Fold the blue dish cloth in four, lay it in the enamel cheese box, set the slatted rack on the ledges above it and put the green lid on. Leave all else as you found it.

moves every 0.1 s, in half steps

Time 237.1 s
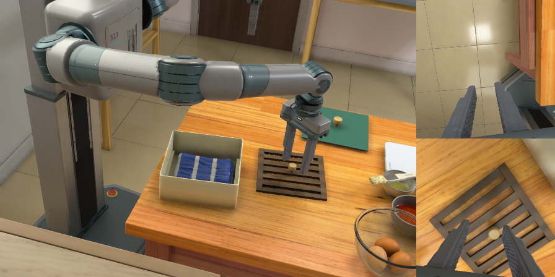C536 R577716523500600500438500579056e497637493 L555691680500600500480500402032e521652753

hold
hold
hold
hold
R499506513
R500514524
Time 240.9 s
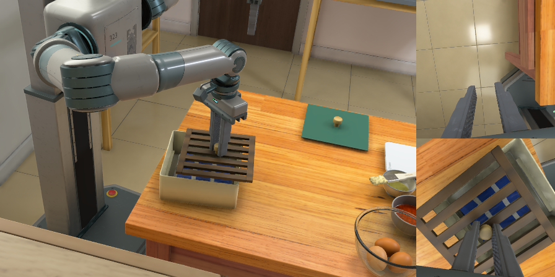C536 R522701514500600500438500578021e454624463 L555691680500600500480500402032e521652753

hold
hold
hold
R486500505
R475502510
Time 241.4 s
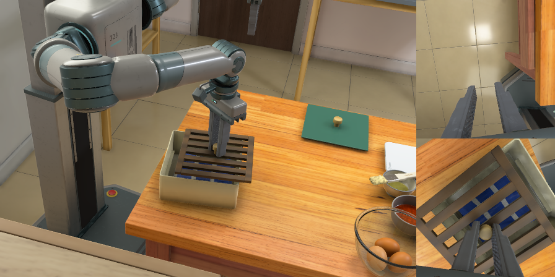C536 R522701514500600500438500578021e454624463 L555691680500600500480500402032e521652753

R466502514
R463502514e487498495
R465502513e487496495
R468504510e488496496
R479508508
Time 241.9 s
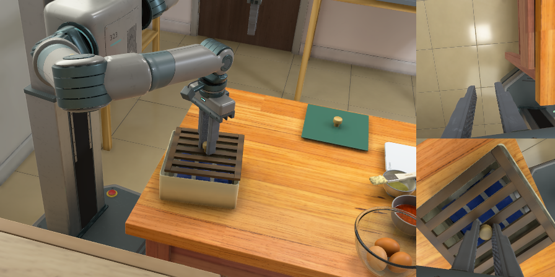C536 R515702517500600500438500578021e451624462 L555691680500600500480500402032e521652753

R486512505
R494516502
R496516501
R497512500
hold
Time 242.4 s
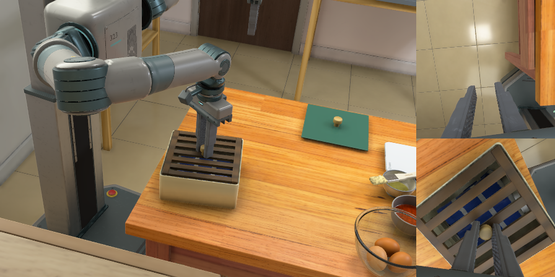C536 R514705517500600500438500578021e451625461 L555691680500600500480500402032e521652753

hold
hold
R497512500
R497526500
R497540500
R497544500
